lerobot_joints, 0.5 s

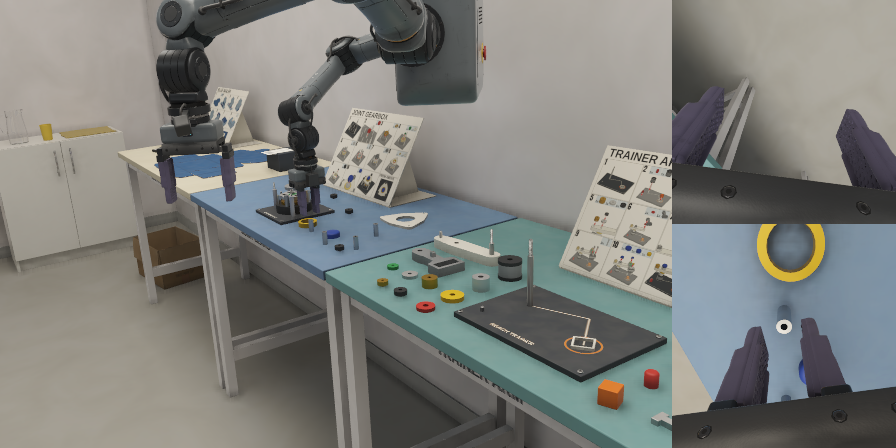R joints 79 33 -112 103 -64 -15 25, 405 -165 66, 0 0 -100, -73 -68 0, 30. L joints 1 112 -14 100 -74 20 17, 350 599 322, 0 0 -100, 99 13 0, 94. Torso joints 554. Base. Camera -178 1623 601, 26 -92 -30, -97 -25 -7
{"right_j1.pos": 78.9, "right_j2.pos": 33.4, "right_j3.pos": -112.2, "right_j4.pos": 103.0, "right_j5.pos": -64.1, "right_j6.pos": -15.2, "right_j7.pos": 25.1, "right_grip.pos": 32, "left_j1.pos": 1.1, "left_j2.pos": 112.4, "left_j3.pos": -14.0, "left_j4.pos": 99.7, "left_j5.pos": -73.5, "left_j6.pos": 19.8, "left_j7.pos": 17.4, "left_grip.pos": 100, "t1.pos": 554.5, "forward.pos": 0.0, "left.pos": 0.0, "turn_left.pos": 0.0}

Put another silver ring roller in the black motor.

{"right_j1.pos": 76.6, "right_j2.pos": 32.3, "right_j3.pos": -113.9, "right_j4.pos": 99.6, "right_j5.pos": -61.0, "right_j6.pos": -16.1, "right_j7.pos": 22.8, "right_grip.pos": 32, "left_j1.pos": 1.1, "left_j2.pos": 112.4, "left_j3.pos": -14.0, "left_j4.pos": 99.7, "left_j5.pos": -73.6, "left_j6.pos": 19.9, "left_j7.pos": 17.4, "left_grip.pos": 100, "t1.pos": 553.3, "forward.pos": 0.0, "left.pos": 0.0, "turn_left.pos": 0.0}
